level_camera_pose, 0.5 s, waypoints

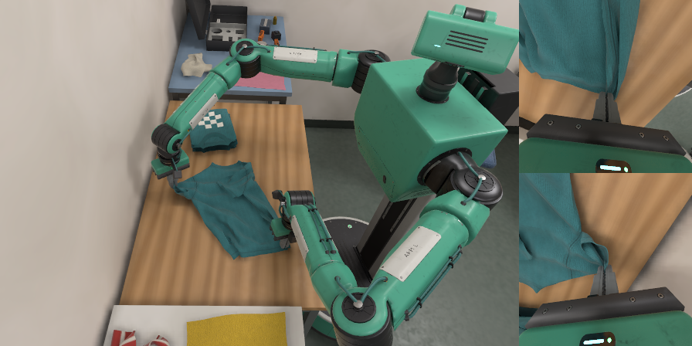R -248 942 744, -5 100 -2, -82 -5 -57, 3. L 128 965 536, -8 100 -3, 94 8 32, 2. Base. Camera 999, 4 76 65, 100 -5 0
R438735436495600498418495443003 L532741384492600497594508532002 B500500500

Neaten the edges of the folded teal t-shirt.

R438735436495600498418495443001 L531740383493600497594508532001
